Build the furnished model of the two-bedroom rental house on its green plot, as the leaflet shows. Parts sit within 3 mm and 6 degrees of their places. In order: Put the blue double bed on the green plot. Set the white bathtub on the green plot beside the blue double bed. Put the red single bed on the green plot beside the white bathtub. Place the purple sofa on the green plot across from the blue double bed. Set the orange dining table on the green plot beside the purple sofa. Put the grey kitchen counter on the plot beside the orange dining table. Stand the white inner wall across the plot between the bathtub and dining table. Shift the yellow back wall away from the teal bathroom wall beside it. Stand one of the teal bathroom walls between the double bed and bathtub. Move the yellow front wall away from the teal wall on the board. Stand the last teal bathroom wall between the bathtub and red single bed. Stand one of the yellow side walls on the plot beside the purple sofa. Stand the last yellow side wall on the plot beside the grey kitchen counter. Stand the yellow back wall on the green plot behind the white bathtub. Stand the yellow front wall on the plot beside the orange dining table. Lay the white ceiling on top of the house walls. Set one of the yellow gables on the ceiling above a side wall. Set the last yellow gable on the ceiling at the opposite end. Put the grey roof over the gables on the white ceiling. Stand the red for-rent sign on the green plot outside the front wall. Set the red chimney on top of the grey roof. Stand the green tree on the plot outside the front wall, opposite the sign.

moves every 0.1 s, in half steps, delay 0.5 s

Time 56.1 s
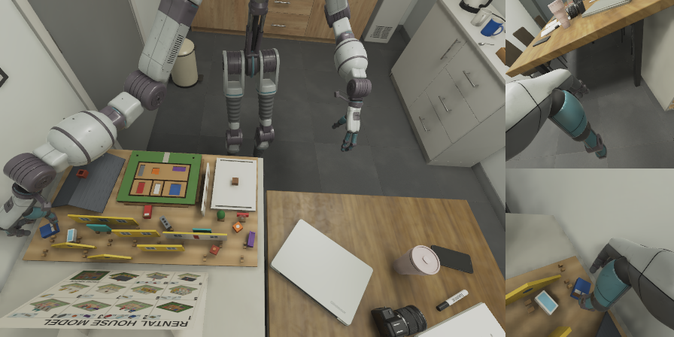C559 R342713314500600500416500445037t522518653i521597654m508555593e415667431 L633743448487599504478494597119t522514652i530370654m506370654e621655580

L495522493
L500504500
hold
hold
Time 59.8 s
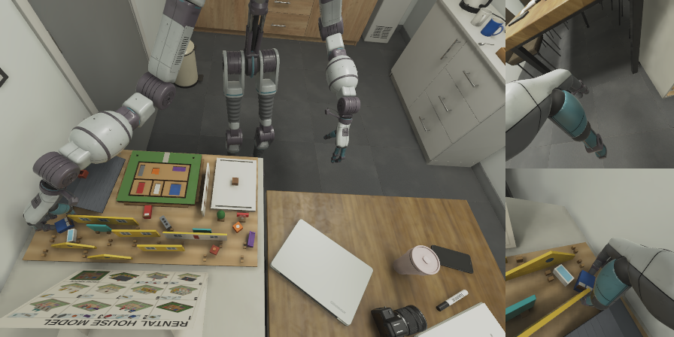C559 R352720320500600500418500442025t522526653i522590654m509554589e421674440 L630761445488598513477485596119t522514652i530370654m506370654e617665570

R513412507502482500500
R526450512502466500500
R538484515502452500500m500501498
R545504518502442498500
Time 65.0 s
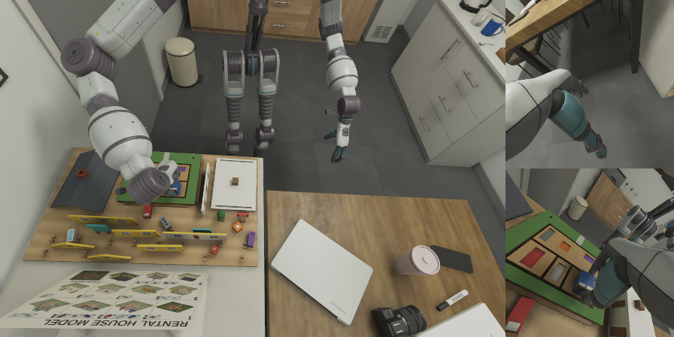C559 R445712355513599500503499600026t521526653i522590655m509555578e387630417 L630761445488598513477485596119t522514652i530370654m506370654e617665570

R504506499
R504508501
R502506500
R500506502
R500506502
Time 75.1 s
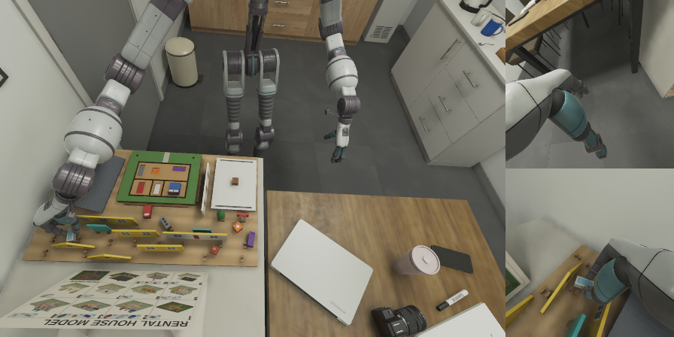C559 R363716311505598480402501480005t521538653i524573655m508555587e395659443 L630761445488598513477485596119t522514652i530370654m506370654e617665570

R602476566531512525500e519508480
R608498567538514525500m500501498e532512466
R601508560538512521500e548520461
R577512542528508512500e584556480
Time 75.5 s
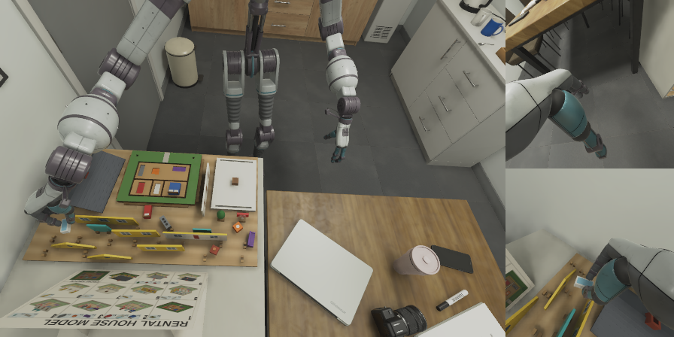C559 R370697317500599483402497482005t521538653i524573655m508555581e391656446 L629761445488599513477485596119t522514652i530370654m506370654e617665570

R545512528514506503500e604576501
R530514523507506497500e594566511
R524510520504506499500e576548509
R525510518502504498500e570540507
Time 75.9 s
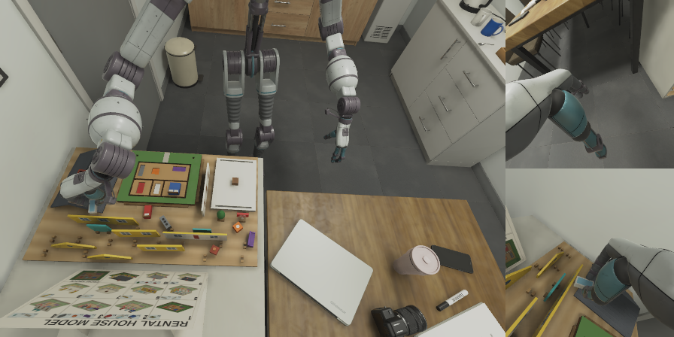C559 R389694330484599503402485488006t521538653i524573655m509555579e394658443 L630761445488599513477485596119t522514652i530370654m506370654e616665570

R527512518502504498500e567536511
R527510518502504498500e562530508
R533512526499506496500e561532520
R559524550482508488500
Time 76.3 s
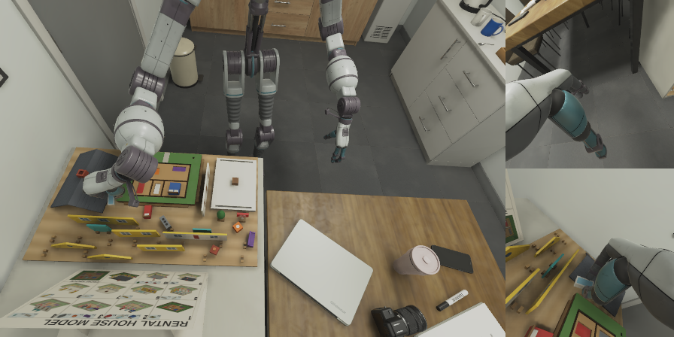C559 R399697338483598514402484491006t521538653i524573655m509556578e416673443 L630761445488599513477485596119t522514652i530370654m506370654e617665570

R581532569469512481500
R587540577467514480500
R575540566472512486500
R550540542485508495500
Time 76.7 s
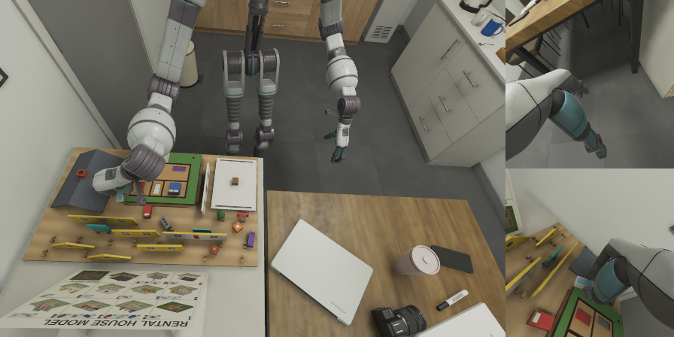C559 R404699341485598515401486494006t521538653i524573655m509556578e426678444 L630761445488598513477485596119t522514652i530370654m506370654e617665570

R527532518494504499500
R511518505e504500509
hold
R498500500
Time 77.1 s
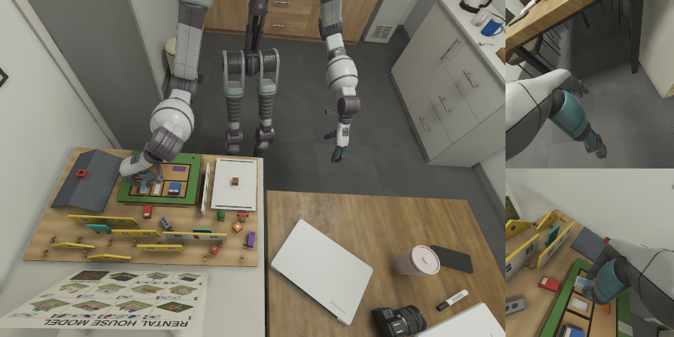C559 R420706355499600495400499504006t521538653i524573655m509556578e442688462 L630761445488599513477485596119t522514652i530370654m506370654e617665570

hold
hold
R500504500500502498500
R500508502
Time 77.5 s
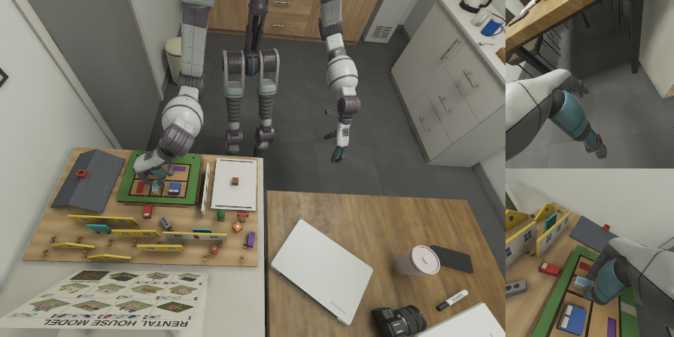C559 R425711358500600490400500507006t521538653i524573655m509556578e448691471 L630761445488599513477485596119t522514652i530370654m506370654e617665570

R500508502
R500506502
R498506500
R498508498t502509498
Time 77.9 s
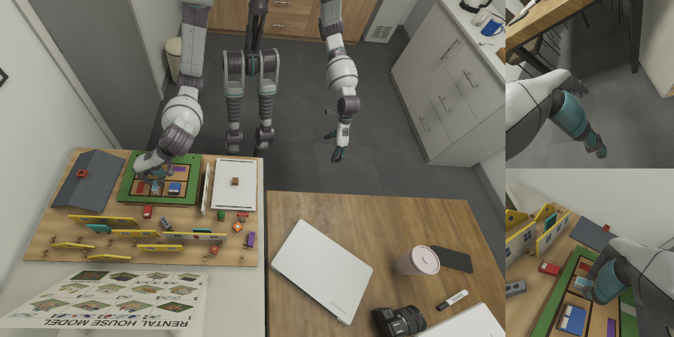C559 R425711358500600490400500507006t521538653i524573655m509556578e448691471 L630761445488598513477485596119t522514652i530370654m506370654e617665570

R499506496
R501504496496500499500
R502506502485500501500
R500510508480500500500
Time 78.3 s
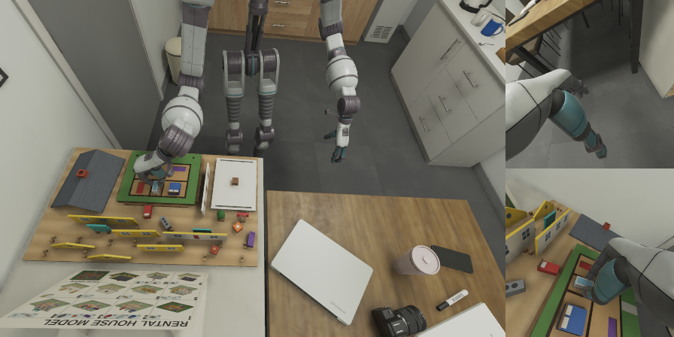C559 R425713359501600491400501508006t521538653i524573655m509556578e449691472 L630761445488598513477485596119t522514652i530370654m506370654e617665570

R501510506486500499500
hold
hold
hold
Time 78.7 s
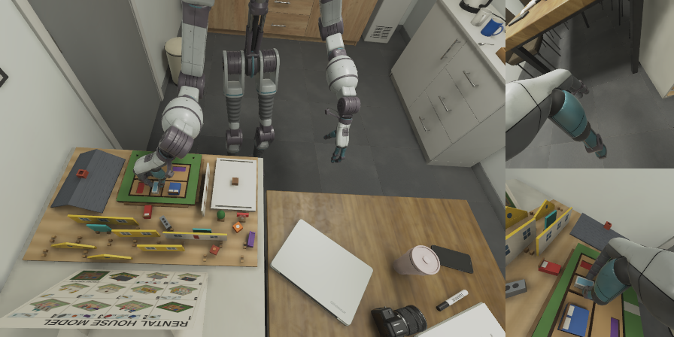C559 R425714358501599488400502507006t521538653i524573655m509556578e449691472 L630761445488599513477485596119t522514652i530370654m506370654e617665570

R500502500t502506499i501495499
Rt500501500i500499500
R498502500t500499500i500500499
Ri500500499
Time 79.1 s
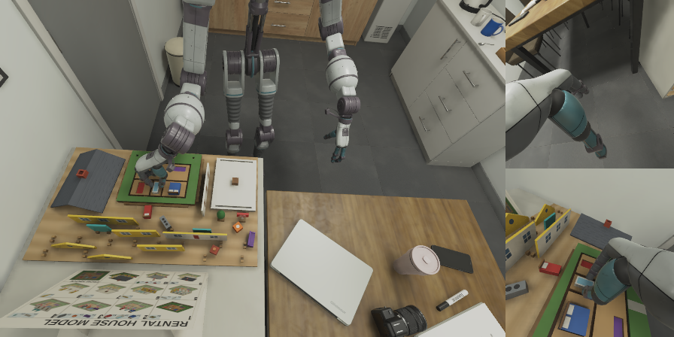C559 R425715359501598480400502507006t522538653i524573655m509556578e450692478 L630761445488599513477485596119t522514652i530370654m506370654e617665570

R500502500t500499500i500501500
Rt500499500
R500498500t500496500i499504500
Rt500495500i499507500m500499505
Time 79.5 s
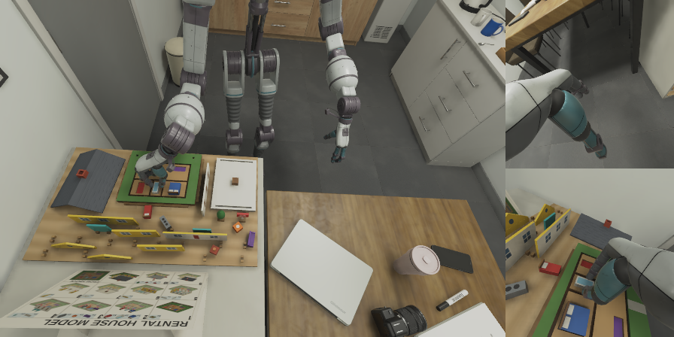C559 R425715359501598480400502507007t521537653i524574655m509556578e450692478 L630761445488599513477485596119t522514652i530370654m506370654e617665570

R500496500
R500492500t500499500m500499509
R500480500t500501500m500500506
R500468498i500501500m500501505e490498488
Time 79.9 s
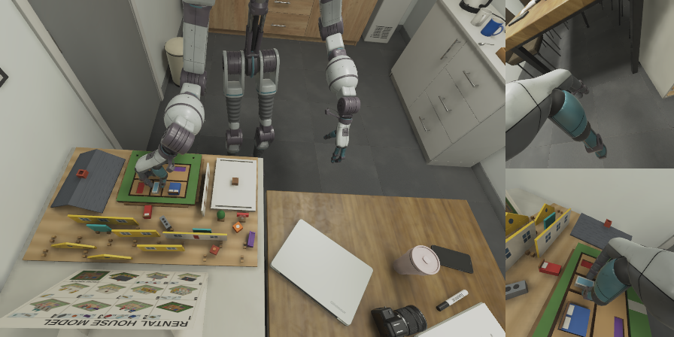C559 R425716359501598480400502507010t521535653i524576655m509556578e450692479 L630761445488598513477485596119t522514652i530370654m506370654e617665570

R499454487504498501500t500498500i499503499m500500503e485496468
R496448470508496502500t500498500m500500503e484492445
R491470439514492501500i500502500m500500503e482486416
R487502413520490500500e480478397
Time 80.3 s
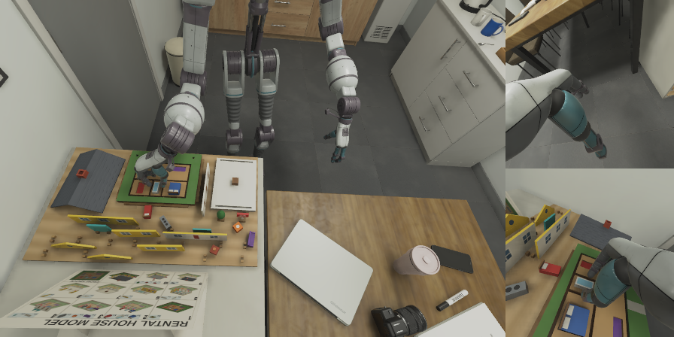C559 R425713359501598480400502507016t521532653i523583655m509554587e450692478 L630761445488598513477485596119t522514652i530370654m506370654e617665570

R487530403522488501500m500500502e484476396
R489538410518488502500m500500501e489474410
R493540439512490501500
R495528466506494501500
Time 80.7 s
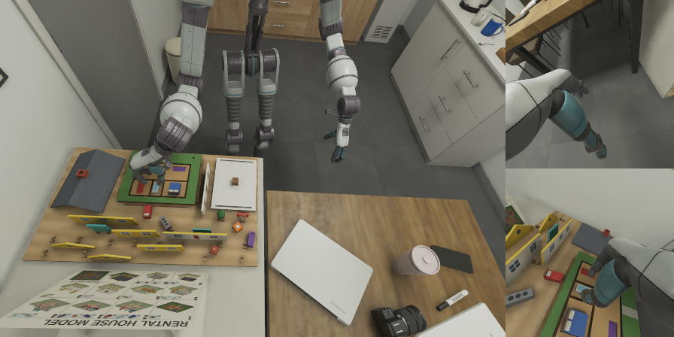C559 R424704352501599485400501504019t521530653i523585654m509554591e447690467 L630761445488599512477485596119t522514652i530370654m506370654e617665570

R499518487
hold
hold
hold
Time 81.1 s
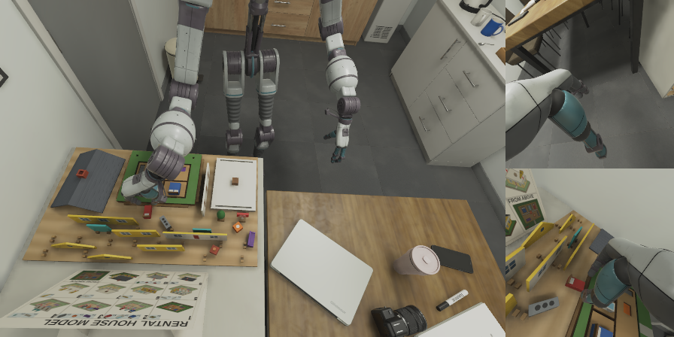C559 R422711336500600499400500497019t521530653i523586655m509554593e444686450 L629761445488598513477485596119t522514652i530370654m506370654e616665570

R500510500
R500518500
R500522500
R500520500t500501500i500498500
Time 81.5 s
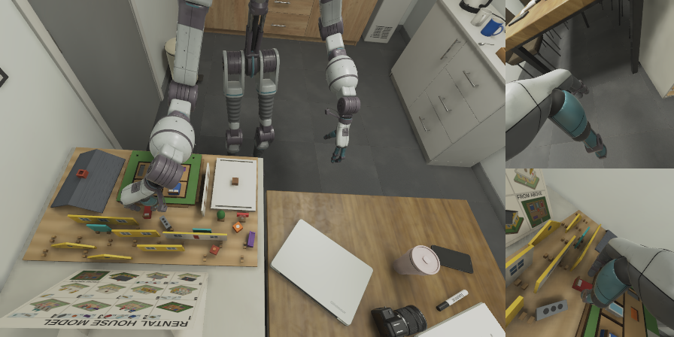C559 R422714333500600501400500495019t521530653i523586655m509554593e444684446 L630761445488599513477485596119t522514652i530370654m506370654e617665570

R500518500t500505500i500495500
R500512500i500495500
R500506500t500504500i500495500
Rt500503500i501495500
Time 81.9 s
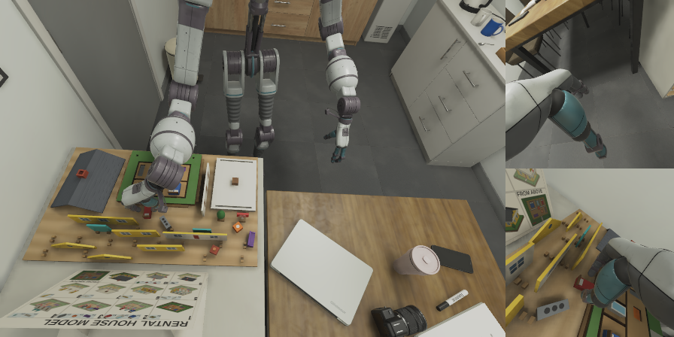C559 R422717333500600501400500495019t521530653i523586655m509554593e445685447 L630761445488598513477485596119t522514652i530370654m506370654e617665570

Rt500503500i501495500
Rt500504500i501494500
Rt500502499i500497499
Rt501505499i501494498m500500497
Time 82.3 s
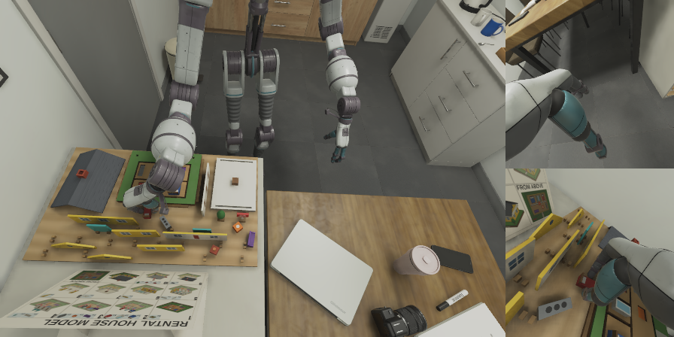C559 R422720333500600501400500495013t521535653i523581655m509554593e445685447 L630761445488598513477485596119t522514652i530370654m506370654e617665570

R500498500t501509498i501491497m500499496
R500482500t501509498m500500496
R500462502t501510498i501491498m500500496
R496438509500502500500m500500496
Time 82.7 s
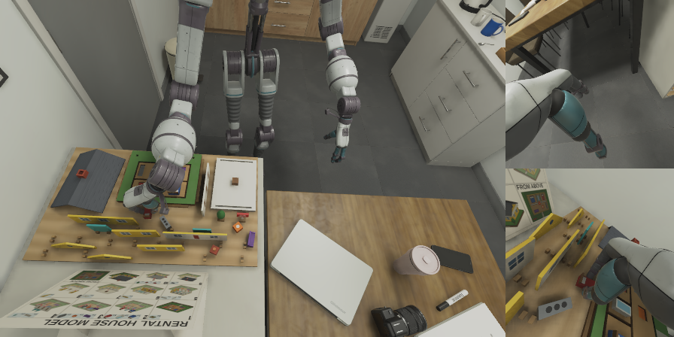C559 R422720333500600500400500495009t521536653i524577656m509554593e445685448 L630761445488599513477485596119t522514652i530370654m506370654e617665570

R489428522502504500500m500500496e481494494
R475448548506506499500e495504511
R463482574510510500500m500500496e513514534
R459514585512512501500
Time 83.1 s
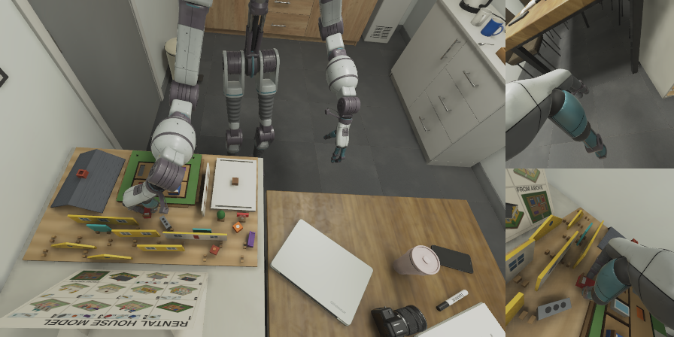C559 R422716333500600500400500495008t521537653i524576655m509554588e445685447 L630761445488599513477485596119t522514652i530370654m506370654e617665570

R457528581512510501500m500500496
R469536559510508500500
R483532531m500501498
R493518511504502501500
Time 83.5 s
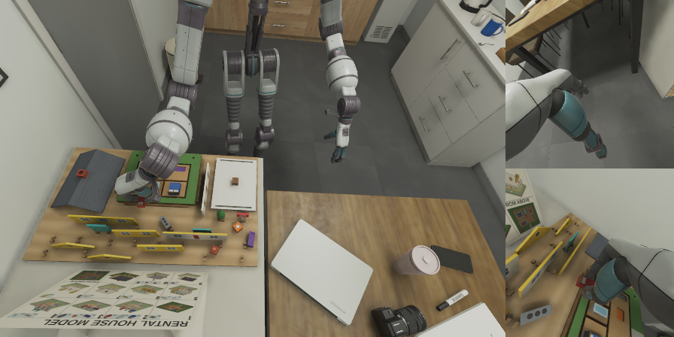C559 R418706341500600503400500499008t521537653i523577655m509554584e444685448 L630761445488598513477485596119t522514652i530370654m506370654e617665570

R499508504
hold
hold
R502502500
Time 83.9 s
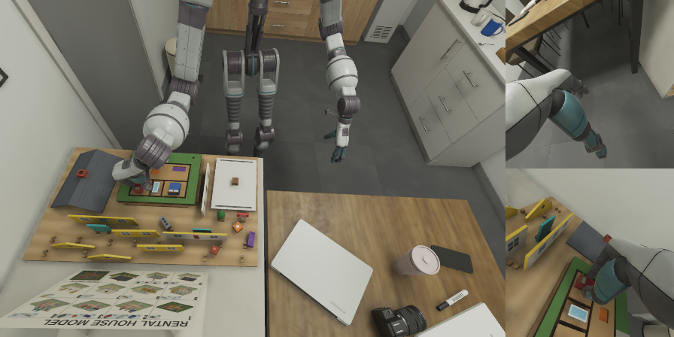C559 R411711355500600509400500506008t521537653i523577655m509555580e444688458 L629761445488599513477485596119t522514652i530370654m506370654e617665570

R502506502
R502508502
R500506500
R498506500
R498506500
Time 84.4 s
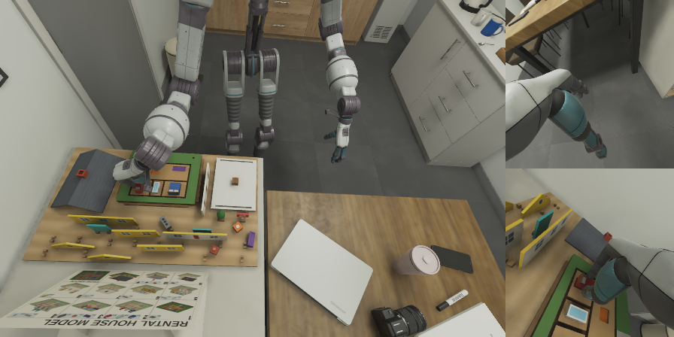C559 R410713356500599511400499506008t521537653i523577655m509555579e444688460 L630761445488598513477485596119t522514652i530370654m506370654e617665570

R500506498
R501504496498500500500
R500504500488500499500
R501504504480500500500
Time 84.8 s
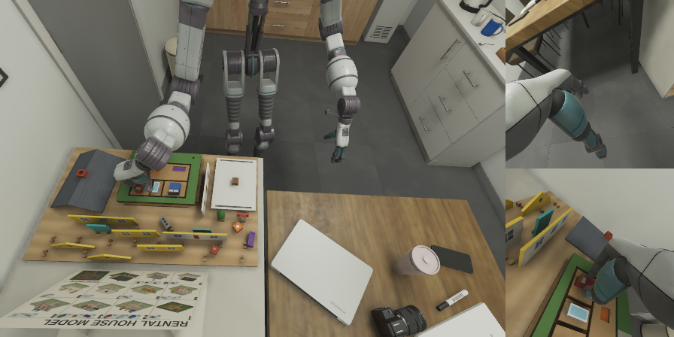C559 R410714357500599511400499506008t521537653i523577655m509555579e444688460 L630761445488598513477485596119t522514652i530370654m506370654e617665570

R501502506
R500500502494500501500
hold
hold
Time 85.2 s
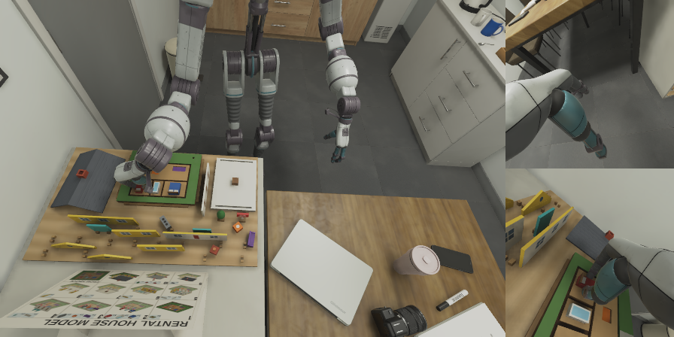C559 R410715356500600509400500506008t521537653i523577655m509555579e445689462 L630761445488598513477485596119t522514652i530370654m506370654e617665570

hold
hold
R500502500t501505499i501495499
Rt499500500i500499500
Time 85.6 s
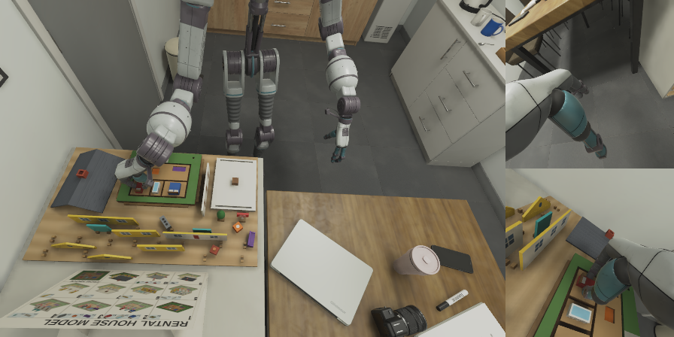C559 R410715357500600501400500506008t521537653i523577655m509555579e446690465 L630761445488599512477485596119t522514652i530370654m506370654e617665570

Rt500499500i500501500
hold
Rt500499500i500501500
Ri500501500
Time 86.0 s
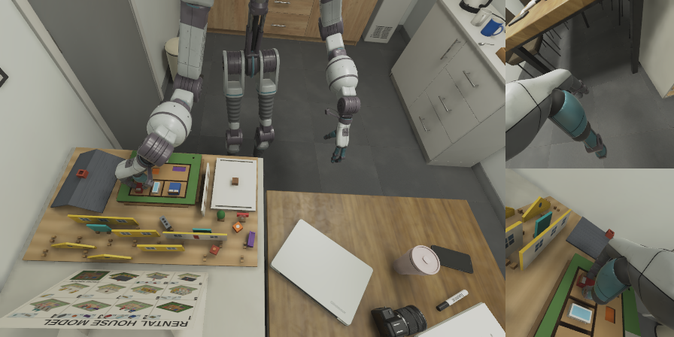C559 R410716357500600500400500506008t521537653i523577655m509555579e446690466 L630761445488598513477485596119t522514652i530370654m506370654e617665570

Rt500495500i499506500m500500501
R500498500t501495500i499508499m500499506
R500496500i499508499m500499505
R500490500t500500499i499503500m500499510
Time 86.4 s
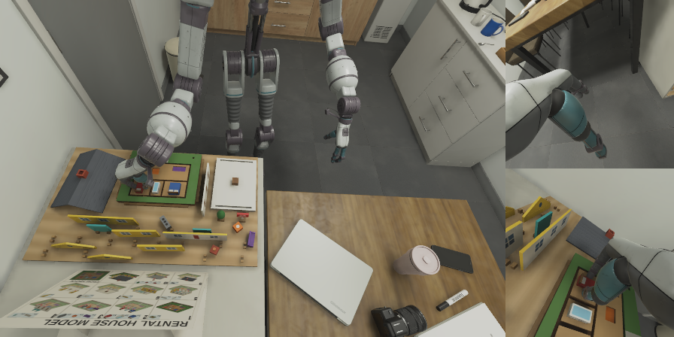C559 R410716356500600500400500506011t521536653i523578655m509555579e446690466 L630761445488598513477485596119t522514652i530370654m506370654e617665570

R500478500t500501500i500499500m500500507
R502462498500498500500m500500503e488496489
R513446495500490500500m500500503e480494487
R527438488500478500500
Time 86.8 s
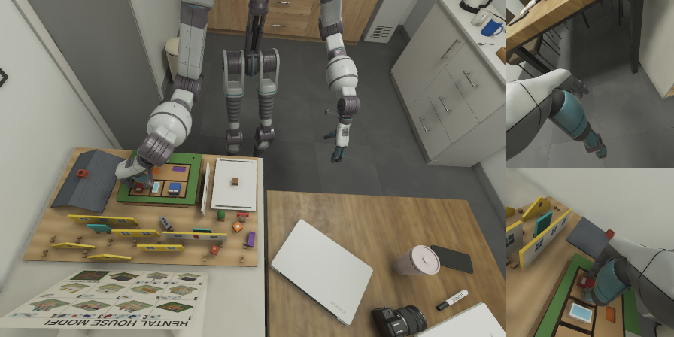C559 R410716357500600500400500506017t521532654i523583655m509555581e446690466 L630761445488598513477485596119t522514652i530370654m506370654e617665570

R548454478500462500500
R566478472502448498500
R574492469500442498500
R577494468498440498500e470494516
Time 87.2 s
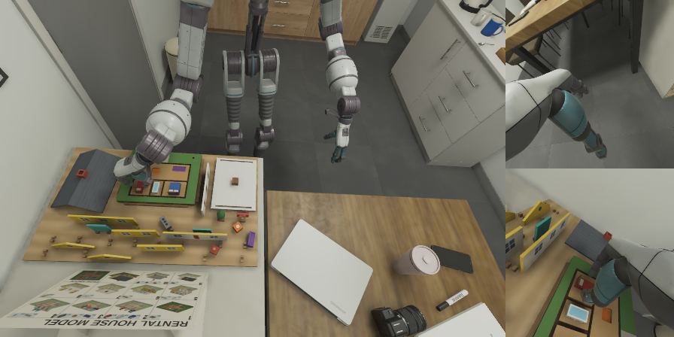C559 R411711356500600500400500506018t521531653i522586655m509554590e445690465 L630761445488598513477485596119t522514652i530370654m506370654e617665570

R576496470498438498500
R575494468498438498500
R577498468500438498500
R577496468498440498500
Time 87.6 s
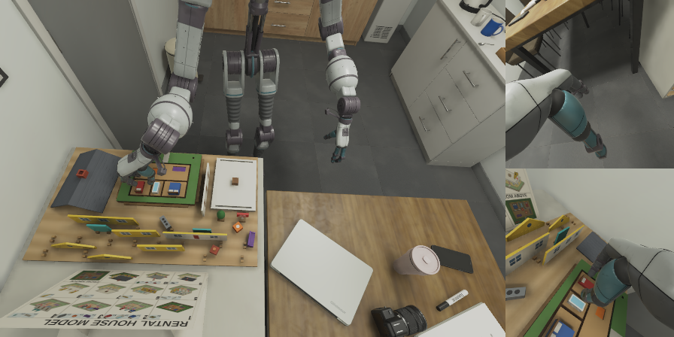C559 R420702352500600501402500480017t521532653i523585655m509554592e441689464 L630761445488598513477485596119t522514652i530370654m506370654e617665570

R577496466498440498500
R577494466498438498500e461484481
R577496468498438498500e459480474
R575496468499440496500
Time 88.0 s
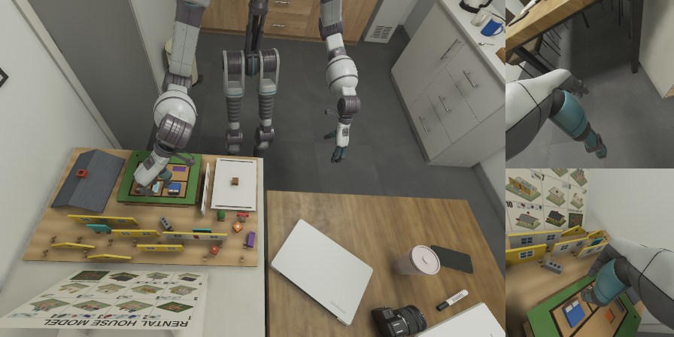C559 R436700345500600501420500439017t522532653i523585655m509554592e435687466 L630761445488599513477485596119t522514652i530370654m506370654e617665570

R575496468499440496500
R577498466499438496500
R577500468501438496500
R575500466500438498500
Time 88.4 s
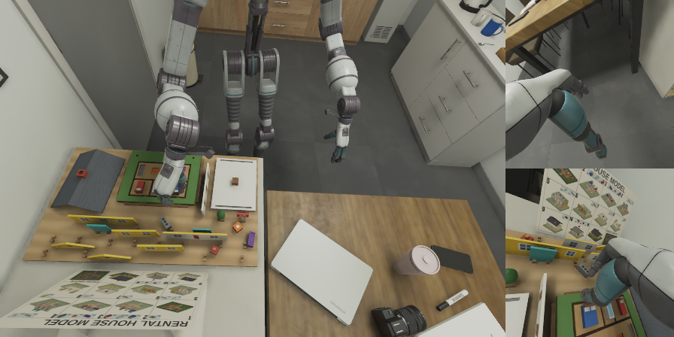C559 R455699337499600501460500409017t521532653i523585655m509554592e426683461 L630761445488598513477485596119t522514652i530370654m506370654e617665570

R575500466498440498500
R575500466499440496500
R575500466501438496500
R573504465501438496500
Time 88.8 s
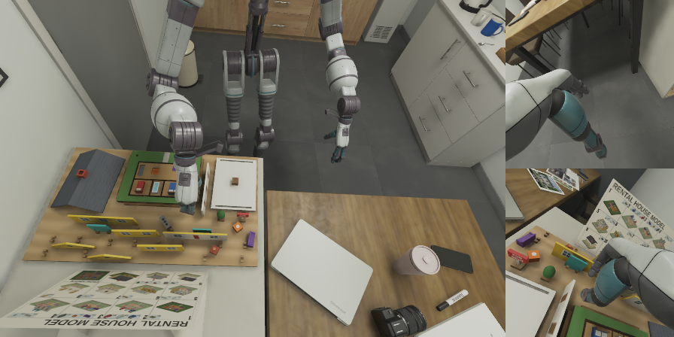C559 R471698331499600500503500400017t521532653i523585655m509554592e420678451 L630761445488599513477485596119t522514652i530370654m506370654e617665570

R575512466501440496500
R575522466499440496500
R577526466498438498500
R575530466500440498500
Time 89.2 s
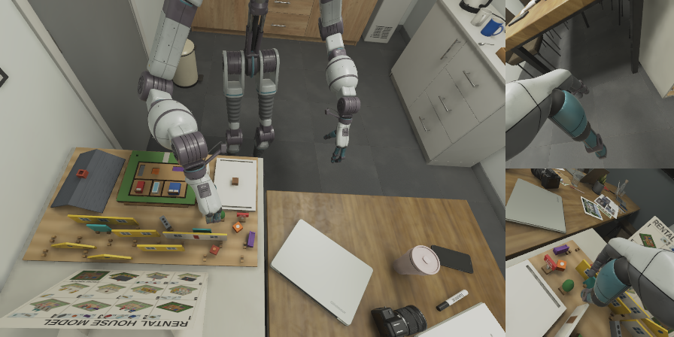C559 R486698324499600500541500409017t521532653i523585655m509554592e419674441 L630761445488599513477485596119t522514652i530370654m506370654e616665570

R571536467500444498500
R561542473500452498500
R541542482500468498500
R521534490500484500500
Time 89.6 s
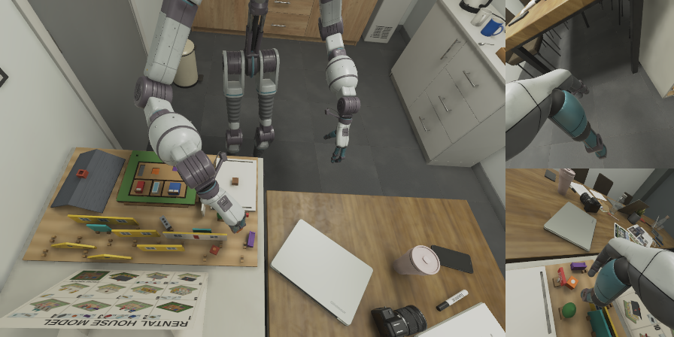C559 R502700317500600500577500436017t521532653i523585655m509554592e423668426 L629761445488599513477485596119t522514652i530370654m506370654e616665570

R505520497500494500500
R500506500
R500500500
hold
